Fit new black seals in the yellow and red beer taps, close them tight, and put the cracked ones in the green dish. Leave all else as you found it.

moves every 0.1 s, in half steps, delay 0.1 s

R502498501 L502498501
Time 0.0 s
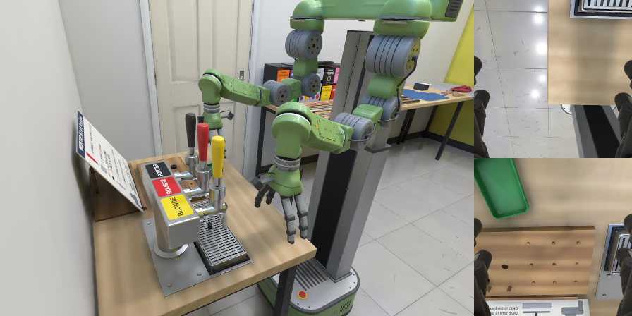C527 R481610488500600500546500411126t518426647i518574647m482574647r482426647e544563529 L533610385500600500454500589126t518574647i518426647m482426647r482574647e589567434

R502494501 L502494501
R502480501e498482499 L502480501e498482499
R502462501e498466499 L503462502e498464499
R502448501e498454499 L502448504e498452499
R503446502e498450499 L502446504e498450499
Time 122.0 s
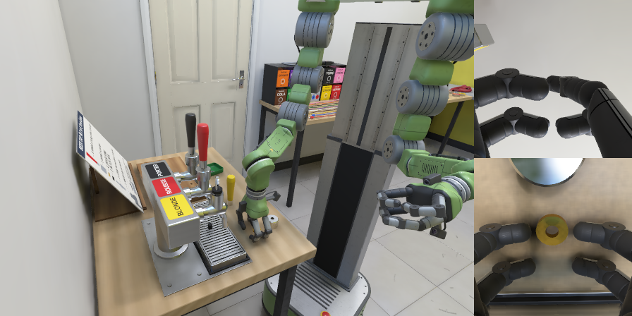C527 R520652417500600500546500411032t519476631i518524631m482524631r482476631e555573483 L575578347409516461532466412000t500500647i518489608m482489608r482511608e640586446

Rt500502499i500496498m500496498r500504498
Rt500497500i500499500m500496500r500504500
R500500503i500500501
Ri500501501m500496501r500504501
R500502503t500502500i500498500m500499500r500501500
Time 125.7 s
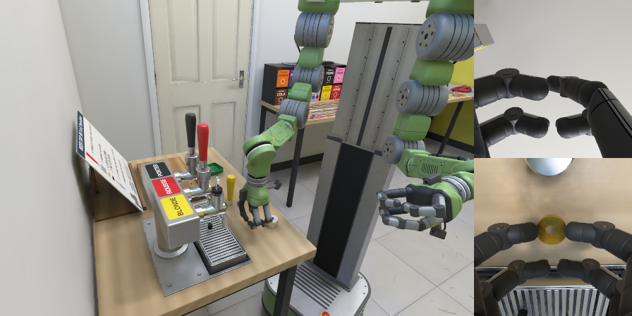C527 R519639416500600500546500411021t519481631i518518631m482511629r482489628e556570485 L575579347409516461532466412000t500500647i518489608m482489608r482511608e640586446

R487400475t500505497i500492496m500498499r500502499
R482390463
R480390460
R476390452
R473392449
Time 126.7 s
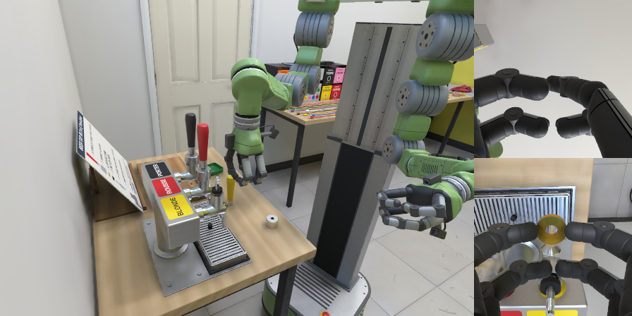C527 R507588395500600500546500411020t519481631i518517631m482509628r482491628e543543461 L575579347409516461532466412000t500500647i518489608m482489608r482511608e640586446

R438428469
R441446482
R448462494
R460476502
R473484505
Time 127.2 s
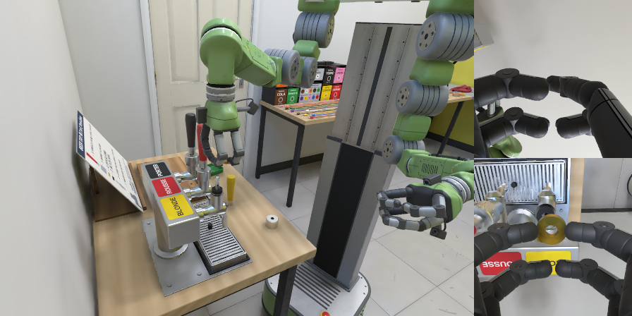C527 R493572387500600501546500411020t519481631i518517631m482509628r482491628e533525451 L575579347409516461532466412000t500500647i518489608m482489608r482511608e640586446

R487492503
hold
hold
hold
R501516504
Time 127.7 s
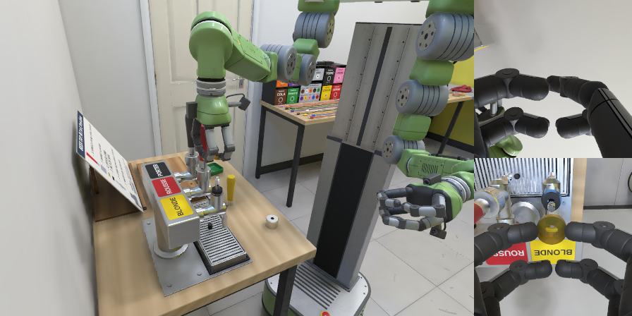C527 R489570387500600500546500411020t519481631i518517631m482509628r482491628e530523450 L575579347409516461532466412000t500500647i518489608m482489608r482511608e640586446

R501532504
R501544504
R503542503
R503536503
R503524503
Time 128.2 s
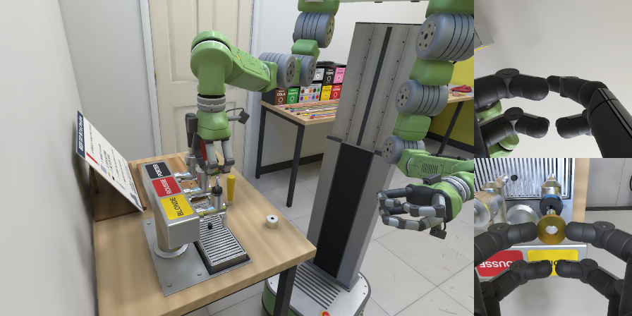C527 R489579387500600500546500411020t519481631i518517631m482509628r482491628e531528451 L575579347409516461532466412000t500500647i518489608m482489608r482511608e640586446

R501512504
hold
hold
hold
R500504503
R500508503
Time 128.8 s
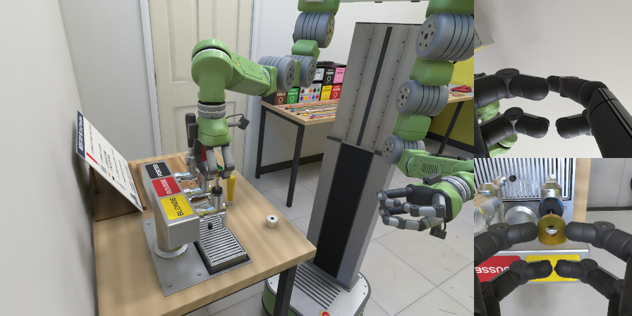C527 R489581387500600500546500411020t519481631i518517631m482509628r482491628e531531451 L575578347409516461532466412000t500500647i518489608m482489608r482511608e640586446

R500512503
R501512504
R501514504
R503514503
R503520503
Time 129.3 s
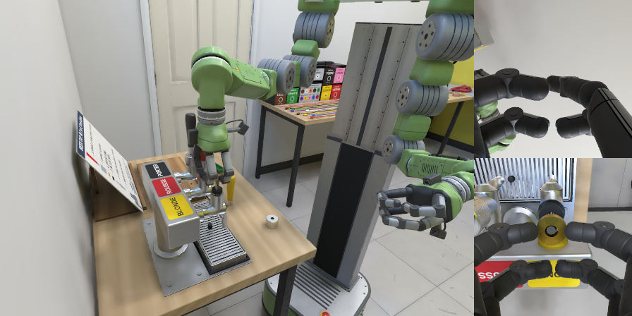C527 R489585387500600500546500411020t519481631i518517631m482509628r482491628e531533451 L575579347409516461532466412000t500500647i518489608m482489608r482511608e640586446

R501524502
R500526503
R500520503
R501512504
hold
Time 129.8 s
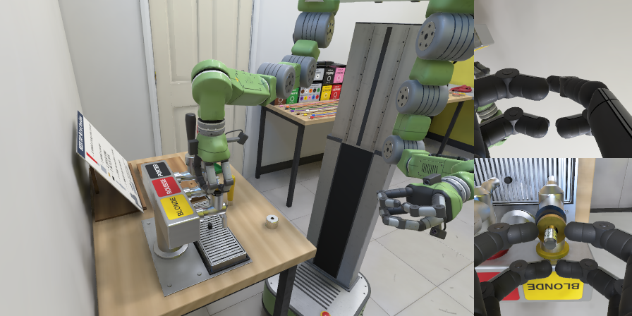C527 R489591387500600500546500411020t519481631i518517631m482509628r482491628e531536451 L575579347409516461532466412000t500500647i518489608m482489608r482511608e640586446

hold
hold
Rt500503499i501496498
Rt500500501i500499500
Rt500499500i500501500m500501500r500499500
Rt500498499i500502500m500502500r500498500
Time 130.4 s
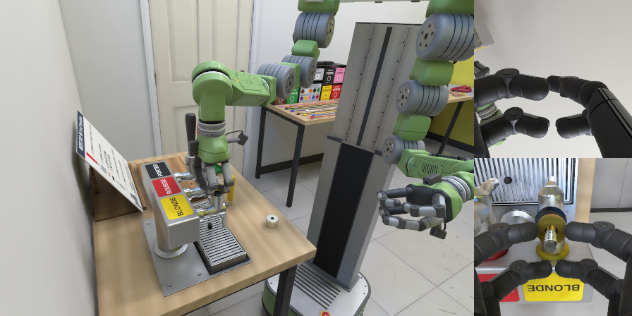C527 R489591387500600500546500411021t519481632i518517631m482509628r482491628e531536451 L575579347409516461532466412000t500500647i518489608m482489608r482511608e640586446

Rt500497499i500503500m500504500r500496500
Rt500493500i500508500m500512502r500487502
Rt500496499i500506499m500512502r500487502
Rt500498500m500510502r500490502
hold
